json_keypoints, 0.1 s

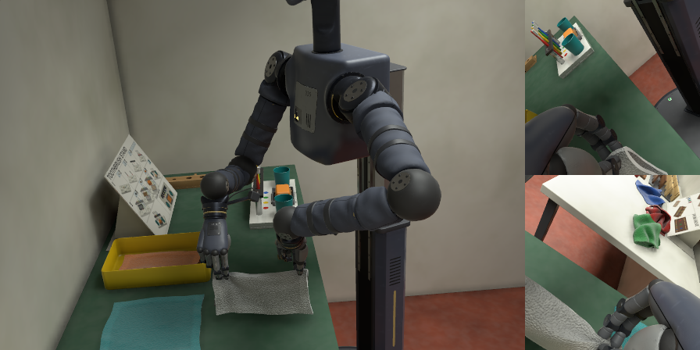R 419 104 138, 0 -1 -100, 42 91 -1, 2, tips 17 40 123, 23 57 125, 6 56 125, -10 43 56, -22 42 51. L 251 200 137, 0 0 -100, 42 91 0, 1, tips 16 -55 120, 23 -71 125, 7 -70 124, -10 -43 56, -22 -42 51. Base. Camera 745 1304 906, -33 -86 -38, -92 38 -7
{"right": {"points": [419.2, 105.0, 257.6, 414.4, 93.7, 137.7, 423.5, 113.3, 137.5], "thumb": [16.9, 40.0, 123.4], "index": [23.1, 56.9, 125.3], "middle": [6.0, 56.3, 125.2], "ring": [-10.0, 43.1, 55.8], "little": [-21.9, 41.8, 50.7]}, "left": {"points": [250.7, 199.5, 257.4, 255.4, 209.2, 137.4, 246.7, 190.5, 137.3], "thumb": [15.8, -55.2, 120.1], "index": [23.1, -71.2, 124.9], "middle": [6.6, -70.5, 124.1], "ring": [-9.8, -43.5, 55.6], "little": [-21.9, -41.9, 51.1]}, "base": [0.0, 0.0, 0.000]}

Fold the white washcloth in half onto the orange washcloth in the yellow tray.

{"right": {"points": [424.0, 98.1, 267.5, 419.4, 88.5, 147.5, 427.7, 106.7, 147.4], "thumb": [17.0, 59.0, 115.5], "index": [21.7, 47.6, 122.0], "middle": [5.8, 46.6, 120.9], "ring": [-10.1, 43.3, 55.7], "little": [-21.4, 41.6, 50.9]}, "left": {"points": [253.8, 192.0, 268.2, 258.1, 201.5, 148.3, 249.7, 183.4, 148.2], "thumb": [16.9, -64.0, 115.0], "index": [22.1, -62.1, 122.9], "middle": [6.2, -65.4, 122.8], "ring": [-9.9, -43.7, 55.4], "little": [-21.5, -41.6, 51.4]}}
